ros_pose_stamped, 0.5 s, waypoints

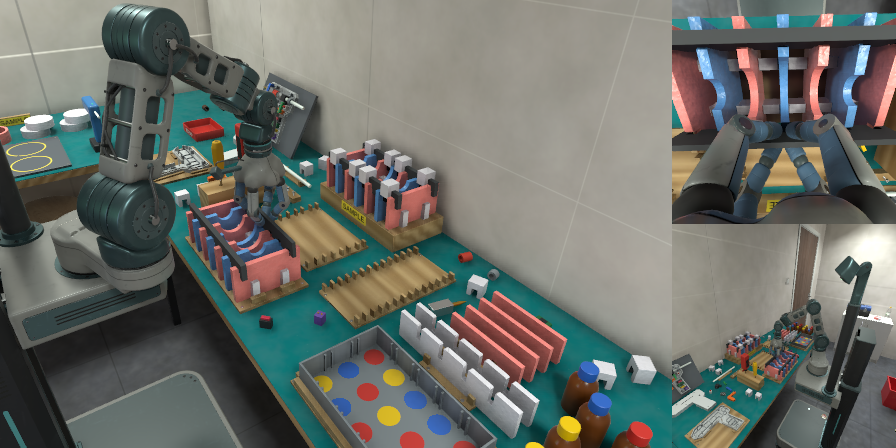R 411 -16 109, 0 2 -100, 73 68 1, 13, tips 0 -17 156, 17 0 156, 0 15 156, -16 0 156. Base. Camera -9 -923 699, 48 70 -53, 83 -56 1
pose: {position: {x: 0.4107, y: -0.0157, z: 0.1087}, orientation: {x: -0.400, y: -0.916, z: -0.009, w: 0.003}}
gripper: {position: 0.0125}
thumb: {thumb_x: 0.0000, thumb_y: -0.0166, thumb_z: 0.1560}
index: {index_x: 0.0170, index_y: 0.0000, index_z: 0.1559}
middle: {middle_x: 0.0000, middle_y: 0.0149, middle_z: 0.1559}
ring: {ring_x: -0.0162, ring_y: 0.0000, ring_z: 0.1557}
base: {forward: 0.0000, left: 0.0000, turn_left: 0.000}

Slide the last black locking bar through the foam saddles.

pose: {position: {x: 0.4101, y: -0.0158, z: 0.0945}, orientation: {x: -0.400, y: -0.917, z: -0.009, w: 0.002}}
gripper: {position: 0.0005}
thumb: {thumb_x: 0.0000, thumb_y: -0.0134, thumb_z: 0.1544}
index: {index_x: 0.0110, index_y: -0.0010, index_z: 0.1538}
middle: {middle_x: 0.0010, middle_y: 0.0105, middle_z: 0.1542}
ring: {ring_x: -0.0112, ring_y: -0.0010, ring_z: 0.1528}
base: {forward: 0.0000, left: 0.0000, turn_left: 0.001}
